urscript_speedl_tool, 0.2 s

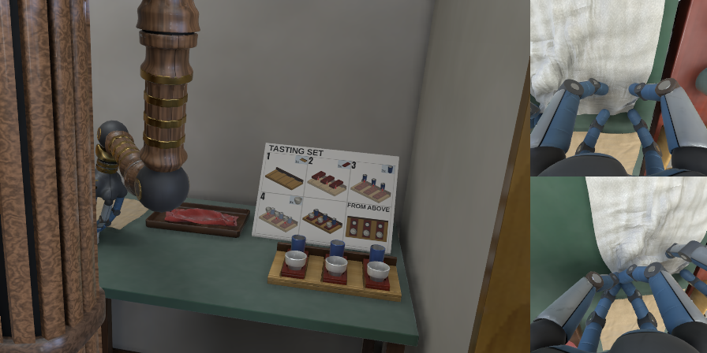R -452 580 1346, -20 98 3, -56 -15 81, 0, tips 0 -4 177, 13 -1 169, 4 16 175, -12 6 179. L -599 597 1363, 0 100 0, -82 0 -58, 58, tips 0 39 179, 39 0 179, 0 -39 179, -39 0 179. Base. Camera 617, 2 28 96, 100 -6 0

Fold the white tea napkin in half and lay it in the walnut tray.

speedl(in_tool([0.000, 0.000, 0.000, 0.00, 0.00, 0.00]), a=5) # right
rq_move(255) # right
set_thumb([0.000, 0.000, 0.000]) # right
set_index([0.000, 0.000, 0.000]) # right
set_middle([0.000, 0.000, 0.000]) # right
set_ring([0.000, 0.000, 0.000]) # right
speedl(in_tool([0.000, -0.001, 0.010, 0.00, 0.00, 0.00]), a=5) # left
rq_move(180) # left
set_thumb([0.000, 0.000, 0.000]) # left
set_index([0.000, 0.000, 0.000]) # left
set_middle([0.000, 0.000, 0.000]) # left
set_ring([0.000, 0.000, 0.000]) # left
set_base([0.000, 0.000, 0.00])
